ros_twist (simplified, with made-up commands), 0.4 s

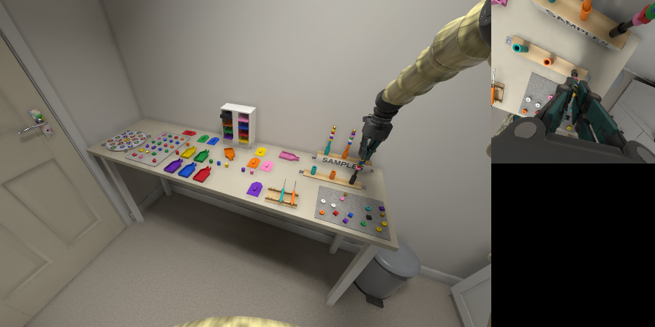R 869 -394 985, 1 0 -100, -9 -100 0, 8. Camera 136 12 1456, 78 11 -62, 14 -99 0

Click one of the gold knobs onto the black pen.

twist: {linear: {x: 0.006, y: -0.006, z: -0.001}, angular: {x: 0.00, y: 0.00, z: 0.00}}
gripper: {position: 0.018}
